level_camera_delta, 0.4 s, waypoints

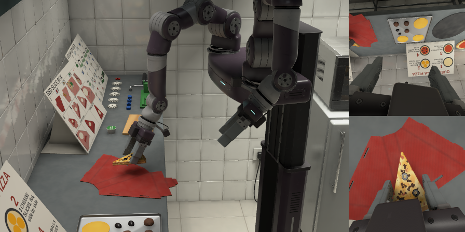R -160 853 1545, -44 87 -22, -46 -1 89, 60. L 140 592 1192, -68 73 -6, -12 -19 -97, 94. Base. Camera 1824, 0 41 91, 100 0 0

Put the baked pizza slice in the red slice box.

R500501409500527501497 L500500500500500500500 B500500500
